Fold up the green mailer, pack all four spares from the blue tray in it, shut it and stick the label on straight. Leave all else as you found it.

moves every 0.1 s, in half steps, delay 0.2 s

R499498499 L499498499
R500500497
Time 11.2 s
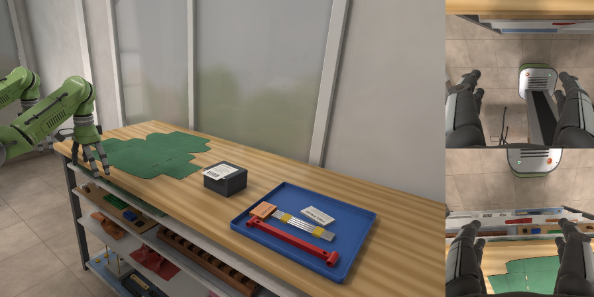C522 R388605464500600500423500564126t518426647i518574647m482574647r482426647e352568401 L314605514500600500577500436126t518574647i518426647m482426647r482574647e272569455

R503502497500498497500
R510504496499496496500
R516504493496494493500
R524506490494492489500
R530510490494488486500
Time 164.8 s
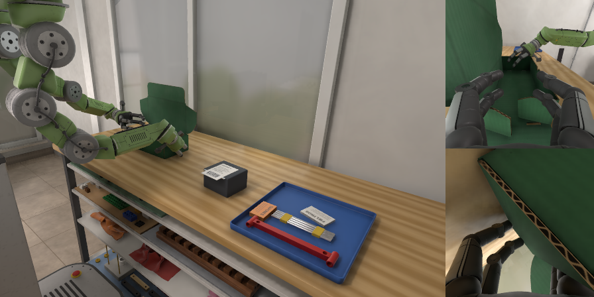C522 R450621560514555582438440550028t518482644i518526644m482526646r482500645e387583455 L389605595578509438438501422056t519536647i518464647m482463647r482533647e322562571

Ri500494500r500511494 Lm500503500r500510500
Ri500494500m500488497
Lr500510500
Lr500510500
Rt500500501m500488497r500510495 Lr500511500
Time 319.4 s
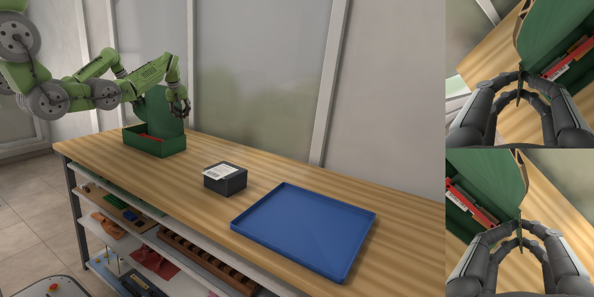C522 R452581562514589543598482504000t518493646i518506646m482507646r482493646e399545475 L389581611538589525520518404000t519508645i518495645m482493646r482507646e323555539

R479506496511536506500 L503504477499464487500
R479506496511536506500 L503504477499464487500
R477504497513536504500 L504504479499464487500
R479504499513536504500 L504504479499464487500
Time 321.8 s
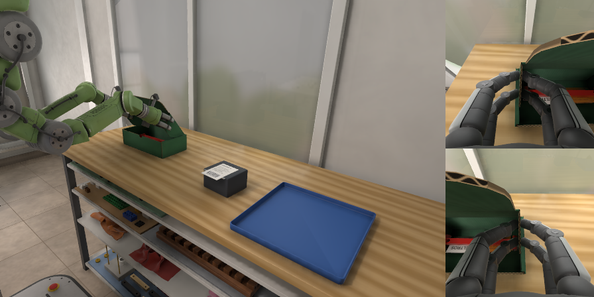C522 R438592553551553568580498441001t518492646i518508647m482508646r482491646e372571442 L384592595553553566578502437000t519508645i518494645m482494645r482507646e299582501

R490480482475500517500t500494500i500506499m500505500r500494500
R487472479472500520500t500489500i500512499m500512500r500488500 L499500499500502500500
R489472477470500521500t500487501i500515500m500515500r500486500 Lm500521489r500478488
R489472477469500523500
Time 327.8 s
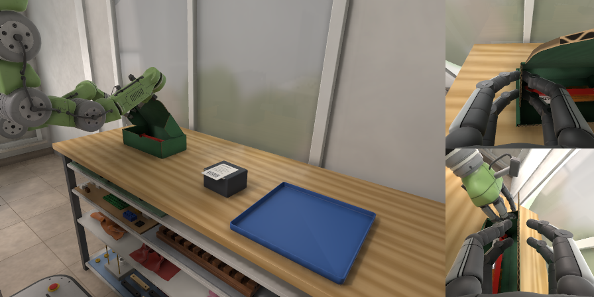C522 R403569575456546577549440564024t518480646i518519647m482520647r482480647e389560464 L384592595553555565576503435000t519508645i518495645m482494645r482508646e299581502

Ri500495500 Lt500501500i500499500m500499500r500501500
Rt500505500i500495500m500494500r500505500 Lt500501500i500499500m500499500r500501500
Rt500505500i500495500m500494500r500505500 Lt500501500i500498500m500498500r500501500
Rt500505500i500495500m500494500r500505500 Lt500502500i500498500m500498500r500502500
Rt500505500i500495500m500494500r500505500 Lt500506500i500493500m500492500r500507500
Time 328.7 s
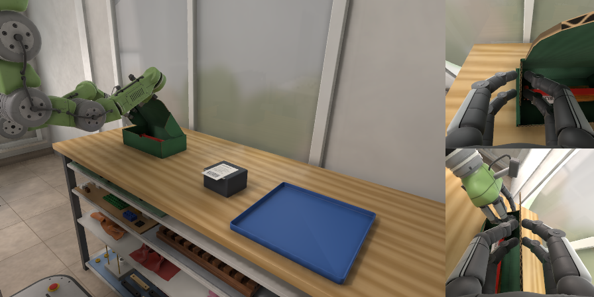C522 R403569575456546577549440564003t518492646i518511647m482510647r482491647e389560464 L384592595553555565576503435014t519516646i518486646m482486646r482516647e299581502

Rt500515491i500473486m500472485r500523486
Rt500523485i500464476m500462475r500533476 Lt500501500
Rr500533476
Ri500466478
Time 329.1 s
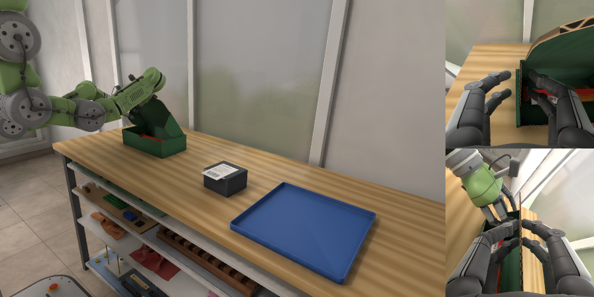C522 R403569575456546577548440564000t518495646i518509646m482508647r482494646e389560464 L384592595553555565576503435029t519522646i518477647m482477647r482523647e299581502

Rr500532477
Re501498501 L497498497499500501500e506506506
L492490491489500508500
L483480483479498518500
L480472480475498523500
L479474479472498523500
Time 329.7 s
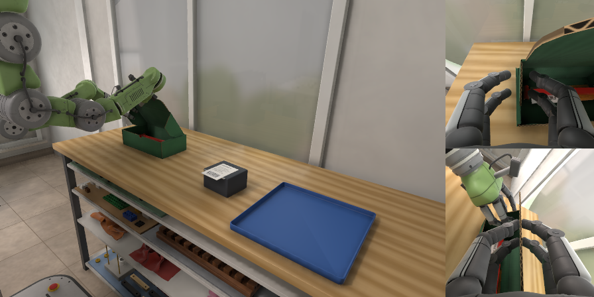C522 R403569575456546577548440564000t518495645i518508646m482507646r482495645e389560464 L383591594550560562576503435030t519523647i518477647m482477647r482523647e302581504

L477476480472498523500
L475478486475502523500
L463484511484514516500
L450492541494528506500
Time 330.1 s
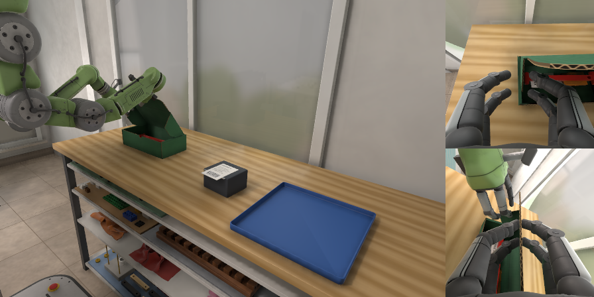C522 R403569575456546577548440564000t518496645i518508646m482507646r482495645e389560464 L378586590538578550577503436030t519523646i518477647m482477647r482523647e308574511

L446500565499532501500
L455502579497530500500
L490502586490518501500
L527498586483504503500
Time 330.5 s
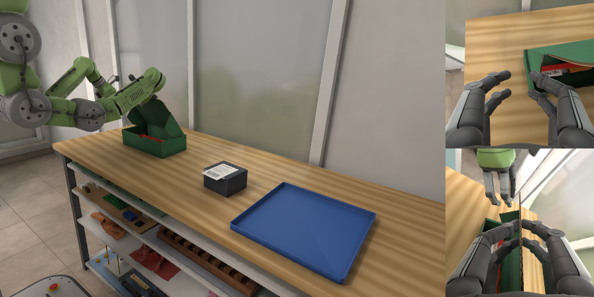C522 R403569575456546577549440564000t518496645i518508646m482507646r482495645e389560464 L370585597542582540565504424030t519523647i518477647m482477647r482523647e306572517

L559490576475498503500
L578484561469496506500
L590484540469496506500
L596488517470496504500
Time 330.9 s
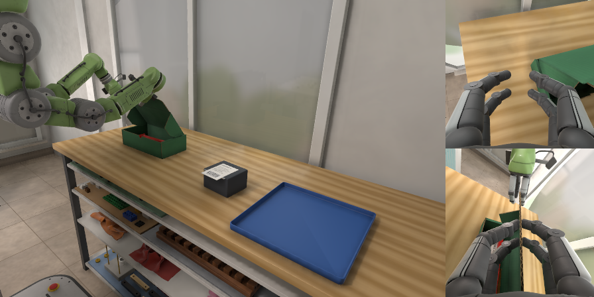C522 R403569575456546577549440564000t518496645i518508646m482507646r482495645e389560464 L374586615543587526559494419030t519523646i518477647m482477647r482523647e313560536

L598494485477496503500
L595500456486496503500
L592506439490498501500
L591504438492498500500
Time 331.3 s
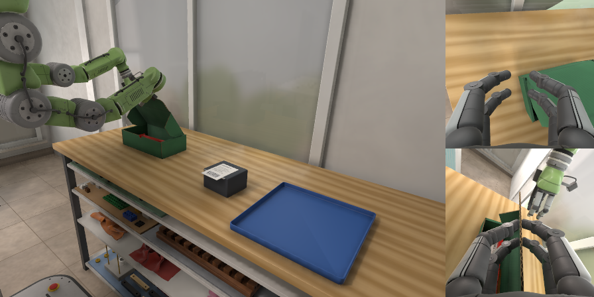C522 R403569575456546577549440564000t518496645i518508646m482507646r482495645e389560464 L393584619539592507561480423030t519523646i518477647m482477647r482523647e327539551

L589506439490498501500
L581508442490500501500
L544510453494500500500
L503516466
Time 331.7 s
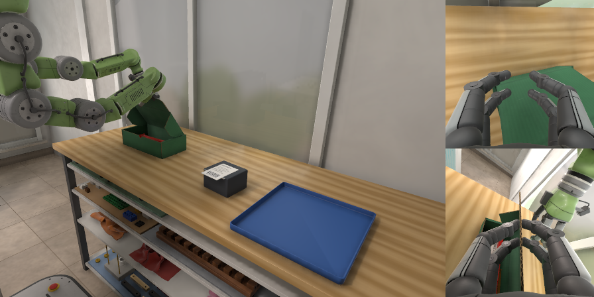C522 R403569575456546577549440564000t518496645i518508646m482507646r482495645e389560464 L412585607538593500563475426030t519523646i518477647m482477647r482523647e338532548

L480520475499498499500
L480518477
L487512484499500499500
hold
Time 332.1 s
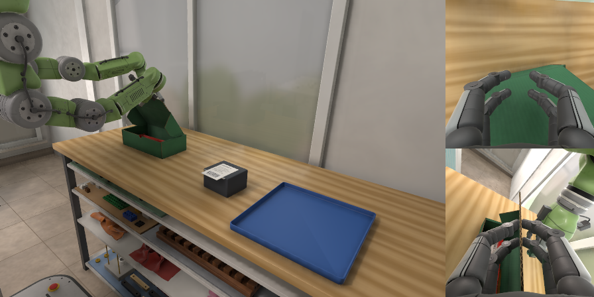C522 R403569575456546577548440564000t518496645i518508646m482507646r482495645e389560464 L416589599537593498563473427030t519523646i518477647m482477647r482523647e339535544

hold
hold
hold
hold
L497500500
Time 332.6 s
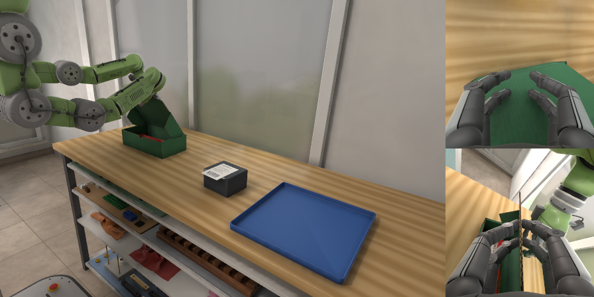C522 R403569575456546577548440564000t518496645i518508646m482507646r482495645e389560464 L415590597538593497563472427030t519523646i518477647m482477647r482523647e338538543

Rm500464474r500532478
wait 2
R497504494511500492500 Lt500505500i500494500m500494500r500506500
R494510492524500482500 Lt500510500i500490500m500490500r500510500
R493512490528500477500
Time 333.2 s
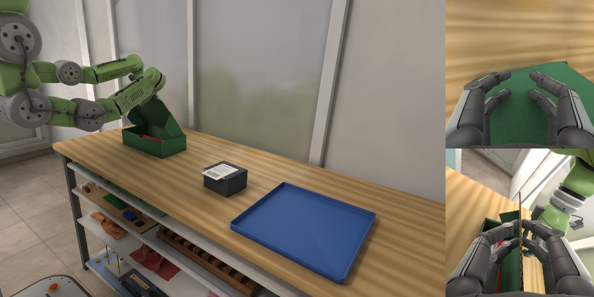C522 R403569575456546577548440564000t518496645i518508646m482507646r482495645e389560464 L415591598538593497563472427030t519523646i518477647m482477647r482523647e338538543

R493514490528500477500 L499500496
R494514492530500479500
R494514492531500477500
R496514493531500477500t500520487m500465476
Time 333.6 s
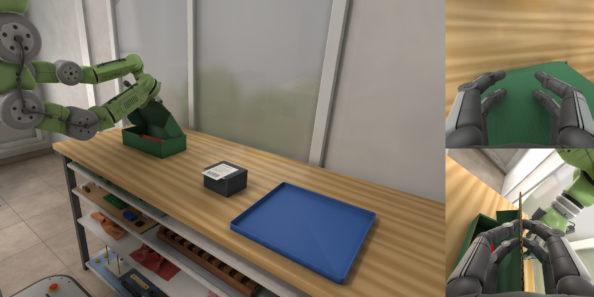C522 R401571573462536585537422550000t518496645i518509646m482506646r482494645e383568456 L415591597538592497563472427049t519533647i518468647m482468647r482532647e338538543

R494512494531502475500 L497498497
R494512494531502475500 L496498496
R494514494531500475500
R496514496531500475500t500519489i500464477m500467476
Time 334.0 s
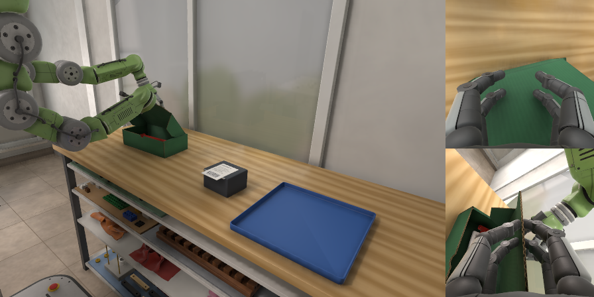C522 R401573572467525591526410534000t518497644i518509646m482505646r482493646e380573451 L415591597538593497563472427050t519533647i518467647m482467647r482533647e338538543

R497514497530500476500
R497514497530500476500
R497514497531500475500
R497514497531502475500
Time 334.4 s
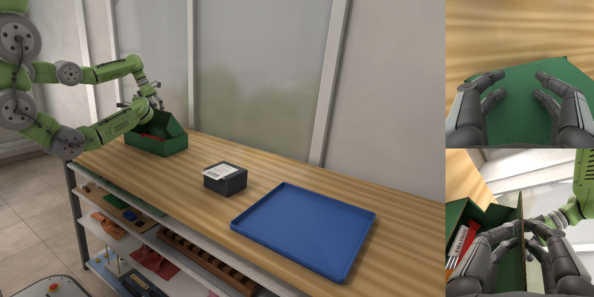C522 R400576571469510595511402514000t519497644i518509646m482505646r482492646e377578448 L415591597538593497563472427050t519533647i518467647m482467647r482533647e338538543

R499516499531502475500
R499516499531500475500
R500516500531500475500
R501518501531502475500
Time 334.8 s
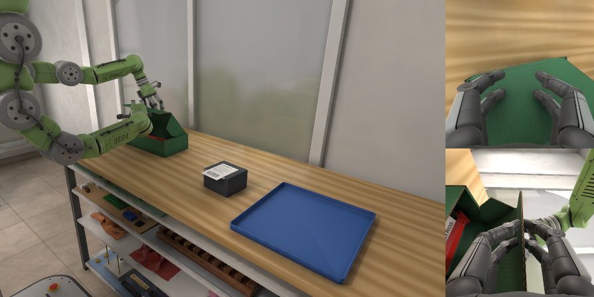C522 R400579571470494595495400493000t519497644i518509646m482505646r482492646e377581446 L415591597538593497563472427050t519533647i518467647m482467647r482533647e338538543

R500518503530502476500
R501516504530500476500 L499498499m500499500
R503516506530500473500
R506516508530502473500
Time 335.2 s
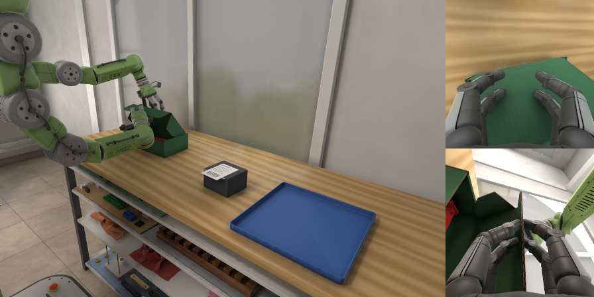C522 R400583572467477592477408469000t519497645i518509646m482505646r482492646e380583451 L415591597538593497563472427050t519533647i518467647m482467647r482533647e338538543

R506514508528502477500
R503506503518500484500
R500502500
hold
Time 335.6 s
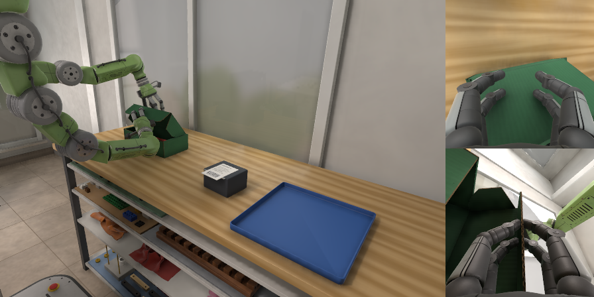C522 R401586573464466587465419453000t519497645i518509646m482505646r482493646e384582457 L415591597538592497563472427050t519533647i518467647m482467647r482533647e338538543

L497498497
hold
hold
Rt500486501i500499500m500507500r500496499
Rt500484503m500509502r500491501
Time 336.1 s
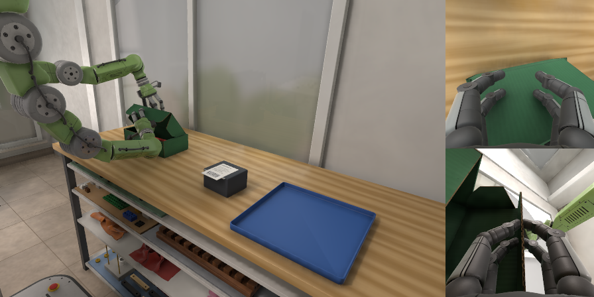C522 R402586573462464586463421451000t519497645i518509646m482505646r482492646e385581459 L415591598538593497563472427050t519533647i518467647m482467647r482533647e338538543

Rt500476506m500515505r500485504
Rt500475504m500515504r500485504e503496506 Le501514504
Rt500475502i500497499m500515503r500485503
Rt500479499m500516502r500487501
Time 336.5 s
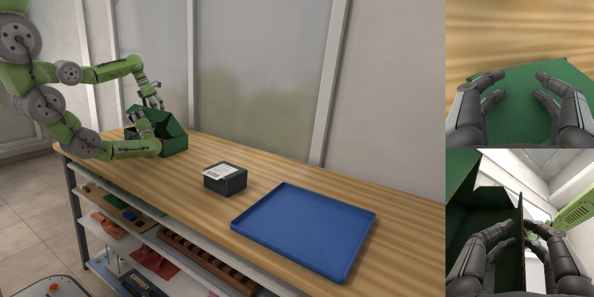C522 R402586573462465586462422451020t519476649i518512647m482516649r482481648e385581459 L415591597538593497563472427050t519533647i518467647m482467647r482533647e338539543

Rt500480498m500516502r500488501
Rt500485497m500516501r500488500 Lm500501500
Rm500516500r500489499
Rm500516499r500490499
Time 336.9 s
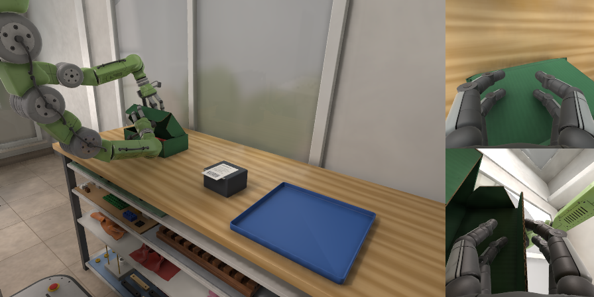C522 R402586573462465586462422451046t519451649i518513647m482532652r482467650e385581459 L415591597538593497563472427050t519533647i518467647m482467647r482533647e338540543

Rm500516498r500490498
Rm500515498r500490498
R497500500499502501500m500514497r500490498
R497500497489504511500m500510497r500492498 L497500497
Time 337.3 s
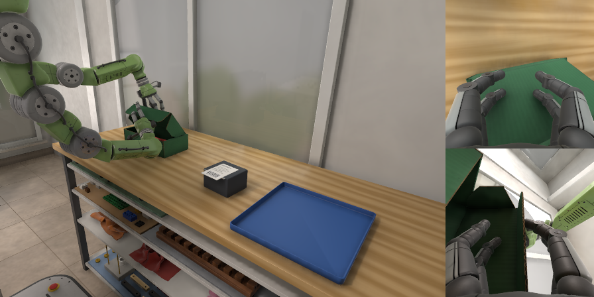C522 R402586573462465586462422451055t519442647i518513647m482551651r482455649e385581459 L415591598538593497563472427050t519533647i518467647m482467647r482533647e338540543

R496502496477506520500 L497502497
R496504496473506524500 L497502497503500500500
R497504494472506525500 L497502497504500501500
R497504494470506527500 L499504499m500499500
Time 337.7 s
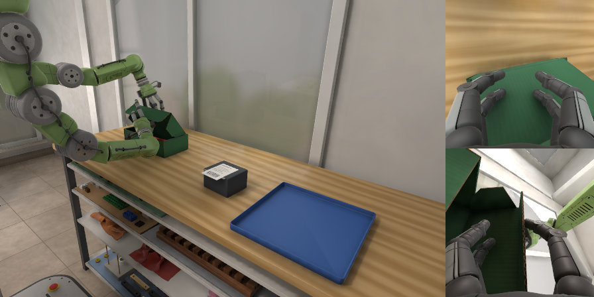C522 R402587573468470590469414461055t519442647i518513647m482565648r482444647e381583453 L415591598538593498563472427050t519533647i518467647m482468646r482533647e338540543

R496504496472508525500 L499504499501500501500
R497504497472510523500 L497504497501500501500
R497506497475514520500
R497504497476516518500 L497502497501500501500
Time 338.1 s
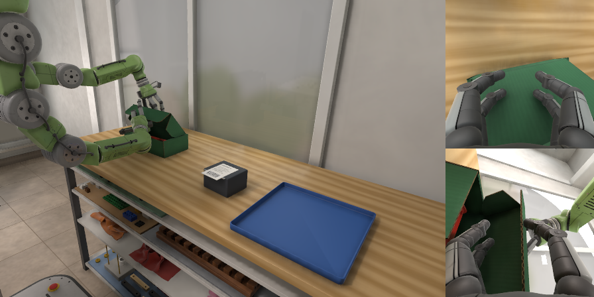C522 R401588572476482595483404478056t519442647i518513647m482566648r482444646e377584448 L415591598537593499563474427050t519533647i518467647m482468646r482533647e338541543

R499504499475516520500
R499504499475516520500 L497502497
R499504499476518518500 L499502496501500501500m500498500
R499504499476520516500
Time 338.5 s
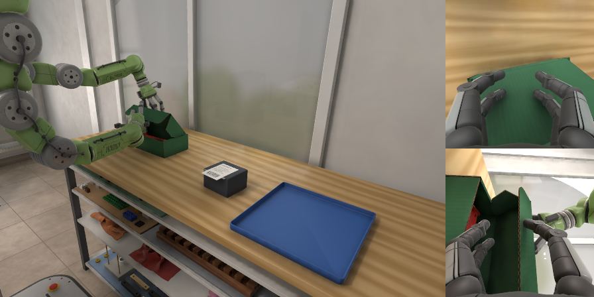C522 R401589572488500599499400500055t519442647i518513647m482566648r482444646e372582441 L415592597537593500563475427050t519533647i518467647m482468646r482533647e338541542

R497504500476520513500 L496502496
R499504499475520511500 L496504496
R499502499475520511500e494462500
R497502500476520510500 L496504496501502501500
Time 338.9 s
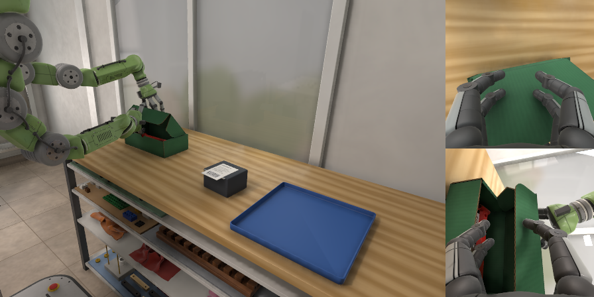C522 R401590571501516599511402516055t519442647i518512647m482566648r482444646e369576438 L415592597536593500564476427050t519533647i518467647m482467646r482533646e338541542

R497504500476522510500 Lm500500501
R499508499473524507500 L497504494501500501500
R497506500470526504500 L497504494503500500500
R497506500469528503500 Lm500501500
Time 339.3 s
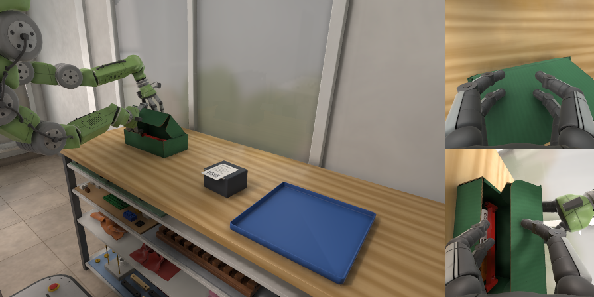C522 R401591571514533593522407529052t519442647i518510646m482566648r482444646e369567439 L415592597536593501563476426050t519533647i518467647m482466647r482533647e338541541

R500508500470528501500 L496504496501500501500
R500510500477528497500 L496506496503500503500
R500514500483526494500 L496506493503500503500
R500516500486524491500 L494504492503500503500
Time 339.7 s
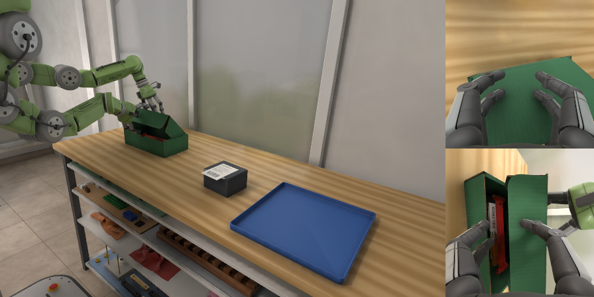C522 R401592571528549583530414541051t519442647i518508645m482566648r482444646e368563443 L414592596536593502563478426050t519533647i518467647m482467647r482533647e338542541

R501518501486522491500 L494506492503500503500
R501528501489518491500 L494510489506500503500
R501538501492514491500 L492512486508500506500
R500544500496508493500 L492516483508500506500
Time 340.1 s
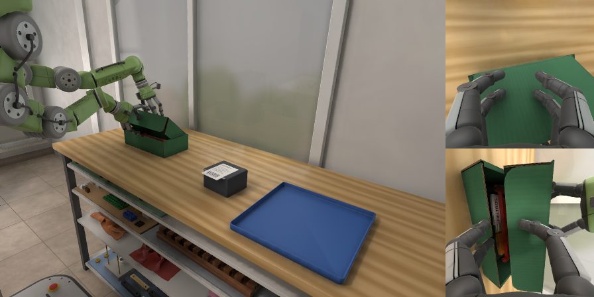C522 R401595571545555570533417544047t519442647i518505644m482566648r482444646e367562450 L414593596534594505563481425050t519533647i518467647m482467647r482533647e337545538

R500542497503504494500 L492514486508498506500
R499540493506502494500 L493516487506498506500
R496536493506500494500 L494514489506498506500
R497522494 L496510493
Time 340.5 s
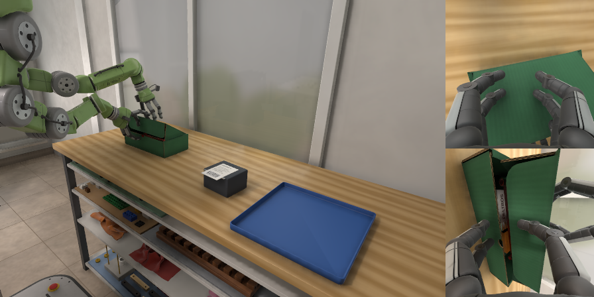C522 R401602570551553568532415543046t519442647i518504643m482566648r482444646e366564451 L412596594531594511564487424050t519533647i518467647m482467647r482533647e337548535

hold
R501502501
Lr500501500
R501502499t500510500i500520503m500500499r500503500
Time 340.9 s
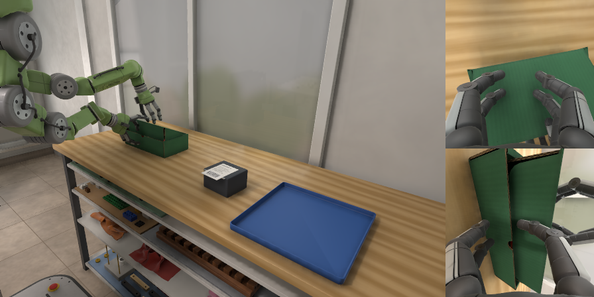C522 R400606569552550569530413540046t519442647i518503644m482566648r482444646e366567449 L412597593529595513565491424050t519533647i518467647m482467647r482533647e337550533

R500498489497498503500t500515500m500494499r500509500 L497504497500498503500
R499494479494496508500t500518499i500518503m500490499r500513500 L496506496
R499490473493496510500t500513500m500489500r500513500 L496510493m500499500
R501490470491494511500t500511500m500501500r500512500 L496512493501500501500
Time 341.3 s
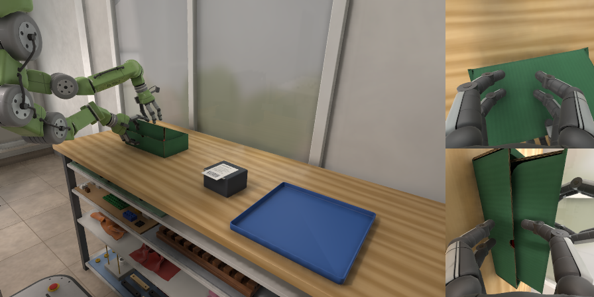C522 R399606567549553569531415542042t519456647i518514644m482561647r482452646e366566447 L412597593528595514566491425050t519533647i518467647m482467647r482533646e337549533

R520492466489488517500t500512500r500512500 L494514492503498503500r500501501
R540490460487484527500t500512500r500512500 L493514493503496503500
R550486456487482530500t500507500r500512500 L494516492501496504500
R551486458489480531500t500505500r500511500 L494516492503498506500
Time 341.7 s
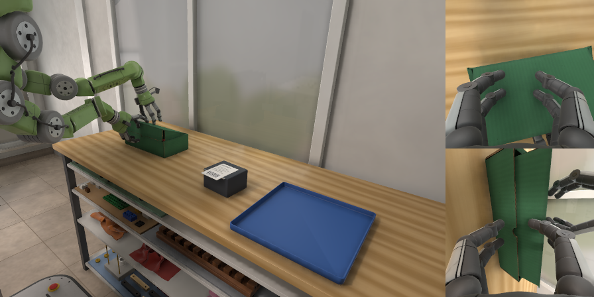C522 R403604560536563569538423551035t519471647i518522646m482561647r482466646e368563441 L411599592527595515566493426050t519533647i518467647m482467646r482533647e337551532

R552486459489482531500t500504499i500495499m500493501r500504499e520488506 L494518492503498506500
R555486462490482533500t500513496i500483494m500477501r500514495e527492518 L494516492503496503500
R557486463490484533500t500501500i500501500m500497499r500502500e535490530 L493516493503496503500
R557486463490486533500m500498499e545492537 L494516494503496503500e499502496
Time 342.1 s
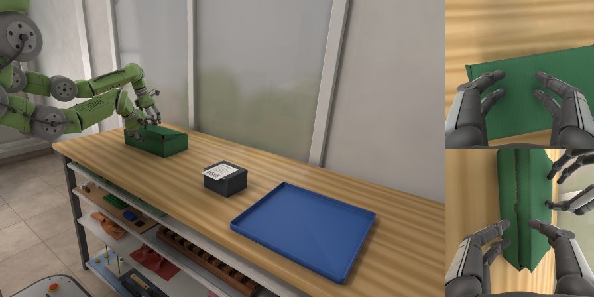C522 R414602551511574567547437562021t519480645i518517645m482553648r482477645e371559441 L411601591524596518568497427050t519533647i518467647m482467646r482533647e337552531

R558486462489486534500i500510503m500498499e556488540 L494516494503496503500
R555488465490486533500m500489499 L494516494503496503500
R535490479493492521500m500488500 L496518496
R511496492m500488500e518490513 L496518496e503514500
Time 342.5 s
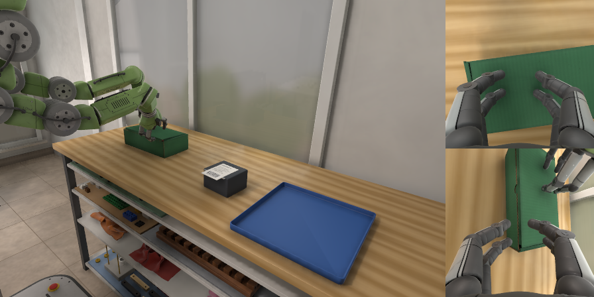C522 R424600544489577562553451570029t519478646i518522646m482549647r482477646e379558446 L410603590522596520570499429050t519533647i518467647m482467646r482533647e337553530

Rm500488500e504498504 Le503512500
Rm500488500
Rm500488500 L497512497
Rt500506498i500490497m500492498r500509497
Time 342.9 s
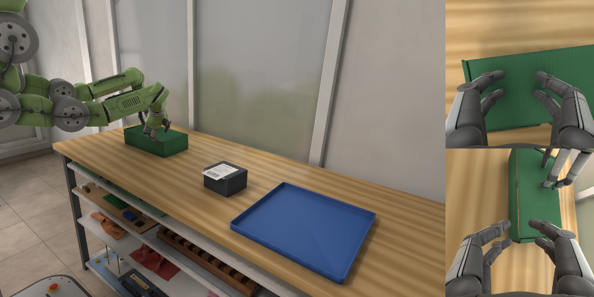C522 R427599542483578560554456572030t519477646i518523646m482534647r482477646e384555449 L410605590521595521570500429050t519533647i518467647m482466646r482533647e337555529

Rt500514495i500479493m500483495r500521493
Rt500498501i500502501m500497501r500498501 Lm500501501r500502500
Rt500493502m500501502
R499500501
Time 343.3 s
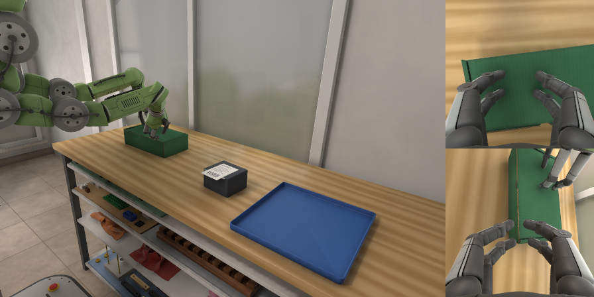C522 R427599542483578560554456572009t519486644i518510643m482518644r482489643e384555449 L410605590521596521570500429050t519533647i518467647m482466646r482533646e337554529

hold
Ri500502500
hold
Lm500501502r500501501
hold
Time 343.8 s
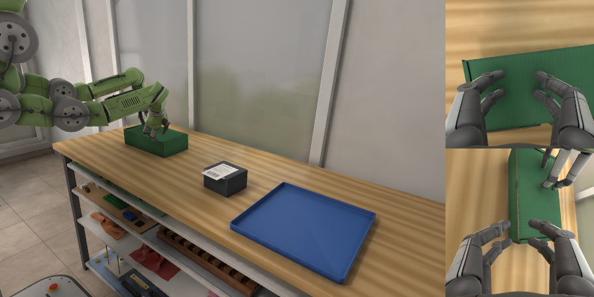C522 R427599542483578560554456572030t519477646i518523647m482522647r482477647e384555449 L410605590521596521571501429050t519533647i518467647m482467646r482533646e337554529

R503486497501500499500 L496486499t500495500i500506500m500505501r500495501
R511460492501500496500 L494442500499502499500t500489500i500511500m500510500r500489500
R525452480504502490500 L489414514500512497500t500488500i500512500m500514499r500487500
R542466466509504486500 L476426530500526497500t500498500i500502500m500504499r500497499
R552484456509506483500 L465454541501536496500t500492497i500512496m500513496r500488496
